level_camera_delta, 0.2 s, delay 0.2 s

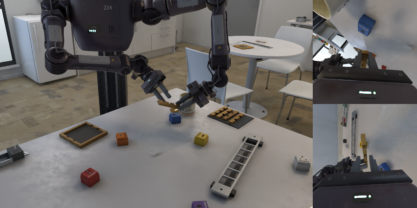R 48 495 1121, 57 57 -59, -59 79 19, 26. L 112 532 1125, -80 60 -1, 34 45 -82, 19. Base. Camera 640, 1 42 91, 100 -1 0

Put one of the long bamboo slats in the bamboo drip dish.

R504507491500501501500 L500500500500500500481 B500500500
